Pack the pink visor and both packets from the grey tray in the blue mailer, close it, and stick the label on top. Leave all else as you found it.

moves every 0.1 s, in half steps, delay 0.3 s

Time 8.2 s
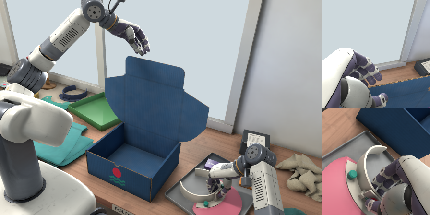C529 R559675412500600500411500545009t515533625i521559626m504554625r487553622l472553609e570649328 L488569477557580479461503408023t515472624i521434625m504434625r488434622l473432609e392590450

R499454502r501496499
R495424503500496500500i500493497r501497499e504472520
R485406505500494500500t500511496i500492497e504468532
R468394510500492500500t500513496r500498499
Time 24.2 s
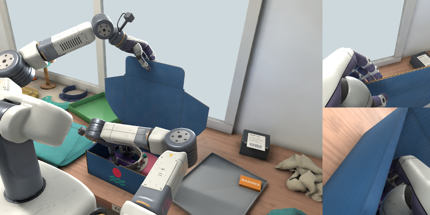C529 R468681458519598491544500590050t515513624i520579625m504578625r487573621l473575609e522621403 L495584479555580474453503412023t515472624i521434625m504434625r488434622l473432609e384582446

R500494500t500499500i500501500m500501500r500501500l500501500 Li500504500m500505500r500505500l500506500
R500492500t500497500i500503500m500503500r500503500l500503500 Lt500495500i500504501m500505500r500505500l500506500
R500476500t500496500i500504500m500505500r500505500l500505500 Lt500496500i500504500m500505500r500505500l500506500
R501456498t500493500i500507500m500507500r500513500l500513500 Lt500496500i500505500m500505500r500506500l500506500
R507434498499498502500t500496500i500505500l500511500 Lt499495500i500506500m500505500r500506500l500506500
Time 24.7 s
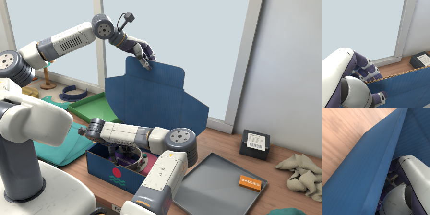C529 R468680458519598491544500590053t515512625i520580625m504579625r487574621l473575609e522621403 L495584479555580474453503412013t515467624i521437625m504439625r488439622l473438610e384582446

R516420493500498503500e518454481 Lt499495500i500505500m500505500r500506500
R538414483502498504500l500502500 L497500495507498498500t500495500i500506500m500505500
R561412471 L493500489514498493500t500497499i500502499m500502499r500501499l500503500
R583420461502500504500 L490502481523498488500t501492497i500503498m500502498r500502499
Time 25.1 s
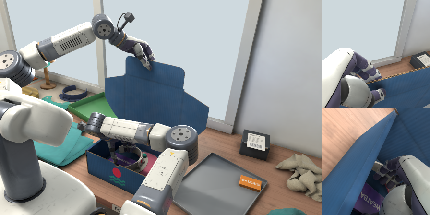C529 R469671458518598491544500590065t515506625i520587625m504586625r487586621l472588609e524615401 L494584479555580474453503412002t515462625i521443626m504445626r487446622l472446610e384582446

R593432456502500504500 L490506478529500485500t501487495i500505498m500503498
R601446455502500504500 L488508480534500482500t501486495i499506498l501502499e441496489
R605454453500498503500 L492510485537500481500i499507497m500504498r501502499
R611462453500498503500e583496405 L495516490537500481500i499508497
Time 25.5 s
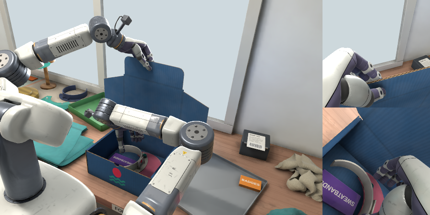C529 R481655452516598493543500590066t515506625i520587625m504587625r487587621l472589609e538609391 L493585477559579483455515412000t515461625i521446625m504447625r487448622l472448610e377582445

R614470452500500503500e580504400 L500522497537500481500
R616478457502500504500e571510398 L502528501537500481500l499500500
R616486459e564518397 L503534505537500481500
R620494463500500503500e557526396 L506540508537500481500t498490496i500511496
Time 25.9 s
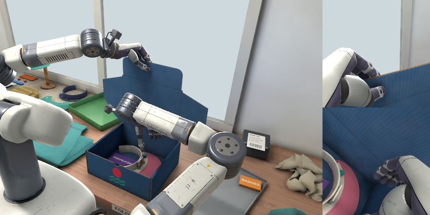C529 R501647443514599494542500591066t515506625i520587625m504587625r487587621l473589609e554608373 L492585475569572502458542419000t516459624i521444626m504447625r488449621l473449609e368582443

R619498468500500503500e546528400 L508546512534498482500t499490496i500510496l500501500
R624504474499500504500e540530400 L508554515534498482500
R623510479500498503500 L510558516532498480500
R625518486502498504500 L510558513532500480500
